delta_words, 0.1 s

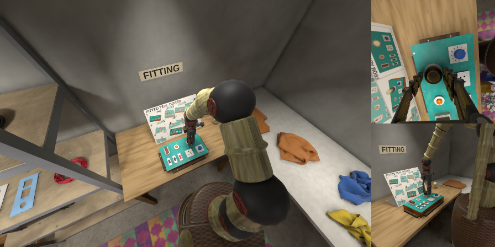R 32 822 463, 0 100 0, 28 0 -96, 58. Base. Camera 914, 0 80 60, 100 0 0

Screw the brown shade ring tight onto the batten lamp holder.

R up 1 near 1 tipaway 0 close 14 B500500500
